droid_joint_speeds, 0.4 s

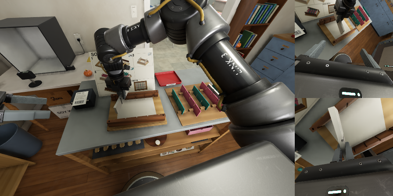R joints 117 -6 -121 83 -59 31 27, 538 2 146, -1 0 -100, -47 -88 1, 12. L joints 81 70 -40 138 -65 27 -54, 397 227 311, 23 -74 -63, -82 -50 29, 110. Torso joints 725. Base. Camera 127 -22 560, 65 -19 -74, -28 -96 0

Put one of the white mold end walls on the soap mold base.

[-0.06, -0.34, -0.17, -0.36, 0.18, 0.16, -0.60, 1.00, 0.00, -0.01, 0.00, 0.00, -0.01, 0.00, 0.00, 0.00, 0.000, 0.000, 0.000, 0.000]
